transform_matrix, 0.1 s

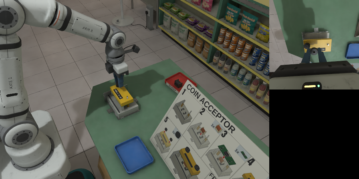R 479 57 138, 1 1 -100, 1 -100 -1, 25. Base. Camera 195 -640 807, 33 64 -69, 87 -49 -4
matrix: 1.000 0.011 0.007 0.479 0.011 -1.000 0.008 0.057 0.007 -0.008 -1.000 0.138; gripper: 0.025
base: 0.000 0.000 0.000

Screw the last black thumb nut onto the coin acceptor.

matrix: 0.995 0.098 0.010 0.484 0.098 -0.995 0.001 0.012 0.010 0.000 -1.000 0.133; gripper: 0.017
